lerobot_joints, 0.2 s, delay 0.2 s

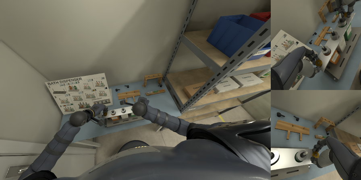R joints 10 22 -52 120 -16 -104 80, 394 -117 139, 0 1 -100, 86 -52 0, 20, tips 16 30 124, 24 62 125, 7 68 126, -10 43 56, -22 42 51. L joints -1 37 -30 124 23 -64 13, 398 148 138, 0 0 -100, -86 51 0, 13, tips 15 -33 123, 24 -66 126, 6 -56 124, -10 -43 56, -22 -42 51. Torso joints 923. Base. Camera 121 -15 764, 56 -14 -82, -23 -97 0
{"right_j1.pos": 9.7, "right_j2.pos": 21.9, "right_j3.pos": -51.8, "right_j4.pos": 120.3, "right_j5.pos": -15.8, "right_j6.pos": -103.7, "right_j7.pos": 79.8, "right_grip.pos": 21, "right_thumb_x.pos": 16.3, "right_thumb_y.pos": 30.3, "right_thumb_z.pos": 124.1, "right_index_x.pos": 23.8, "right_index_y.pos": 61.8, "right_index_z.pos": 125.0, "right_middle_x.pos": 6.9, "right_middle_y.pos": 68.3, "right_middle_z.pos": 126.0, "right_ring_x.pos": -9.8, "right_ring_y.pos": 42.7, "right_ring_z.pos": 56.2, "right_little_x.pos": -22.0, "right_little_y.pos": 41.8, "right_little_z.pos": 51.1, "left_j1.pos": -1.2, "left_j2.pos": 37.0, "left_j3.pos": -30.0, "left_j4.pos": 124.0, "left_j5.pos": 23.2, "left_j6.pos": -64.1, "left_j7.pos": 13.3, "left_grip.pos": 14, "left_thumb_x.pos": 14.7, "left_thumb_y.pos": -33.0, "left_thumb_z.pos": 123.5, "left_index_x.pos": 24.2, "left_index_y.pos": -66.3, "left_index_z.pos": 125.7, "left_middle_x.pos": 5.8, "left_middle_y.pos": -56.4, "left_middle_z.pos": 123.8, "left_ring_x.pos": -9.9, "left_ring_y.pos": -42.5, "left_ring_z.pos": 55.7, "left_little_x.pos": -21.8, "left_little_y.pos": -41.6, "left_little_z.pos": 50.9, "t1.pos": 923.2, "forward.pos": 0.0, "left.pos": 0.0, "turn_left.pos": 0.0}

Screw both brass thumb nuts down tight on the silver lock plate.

{"right_j1.pos": 10.4, "right_j2.pos": 31.2, "right_j3.pos": -53.2, "right_j4.pos": 124.3, "right_j5.pos": -7.2, "right_j6.pos": -90.0, "right_j7.pos": 68.7, "right_grip.pos": 33, "right_thumb_x.pos": 15.8, "right_thumb_y.pos": 24.0, "right_thumb_z.pos": 124.1, "right_index_x.pos": 23.9, "right_index_y.pos": 70.6, "right_index_z.pos": 125.6, "right_middle_x.pos": 6.8, "right_middle_y.pos": 71.2, "right_middle_z.pos": 125.9, "right_ring_x.pos": -9.8, "right_ring_y.pos": 40.7, "right_ring_z.pos": 58.7, "right_little_x.pos": -21.5, "right_little_y.pos": 40.3, "right_little_z.pos": 53.6, "left_j1.pos": -1.0, "left_j2.pos": 36.8, "left_j3.pos": -30.3, "left_j4.pos": 124.1, "left_j5.pos": 23.2, "left_j6.pos": -64.4, "left_j7.pos": 13.3, "left_grip.pos": 0, "left_thumb_x.pos": 18.7, "left_thumb_y.pos": -60.0, "left_thumb_z.pos": 112.5, "left_index_x.pos": 20.8, "left_index_y.pos": -43.9, "left_index_z.pos": 117.2, "left_middle_x.pos": 5.9, "left_middle_y.pos": -55.8, "left_middle_z.pos": 123.7, "left_ring_x.pos": -10.2, "left_ring_y.pos": -42.2, "left_ring_z.pos": 56.0, "left_little_x.pos": -21.4, "left_little_y.pos": -41.6, "left_little_z.pos": 50.9, "t1.pos": 923.3, "forward.pos": 0.0, "left.pos": -0.1, "turn_left.pos": 0.0}
